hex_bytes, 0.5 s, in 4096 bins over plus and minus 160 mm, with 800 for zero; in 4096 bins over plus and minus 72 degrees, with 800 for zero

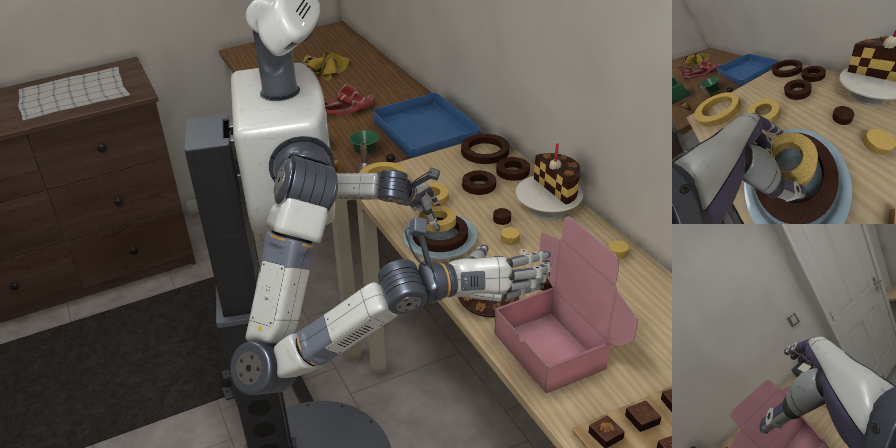R 240 858 1059, 61 28 74, 79 -20 -57, 96, tips 15 -12 123, 21 106 124, 4 106 125, -13 107 122, -28 104 102. L 166 1199 1667, 46 88 -4, -13 2 -99, 58, tips 15 2 125, 15 -97 126, 7 -45 62, -10 -42 56, -22 -42 51. Base. Camera 1271, -5 59 81, 100 9 0

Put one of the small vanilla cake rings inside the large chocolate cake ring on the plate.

80080080080080080000080080080080080080080080080080080080080080080081F843847800800800901800800800800800800800800800800800800800800800800800800
